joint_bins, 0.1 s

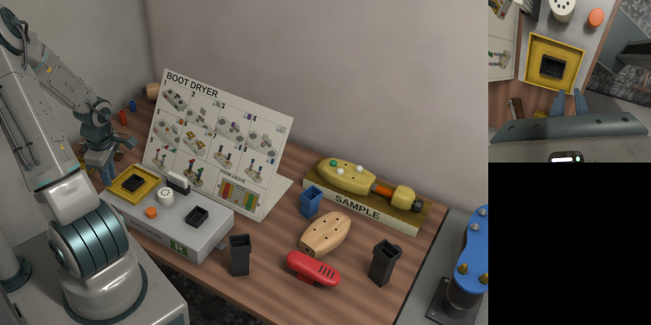R joints -94 39 -36 127 49 29 68, 240 354 116, 0 0 -100, -76 -65 0, 17. Torso joints 604. Base. Camera -86 -606 1059, 46 57 -68, 78 -63 1

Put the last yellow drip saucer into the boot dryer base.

129 131 132 122 123 129 122 41 128 128 128 128
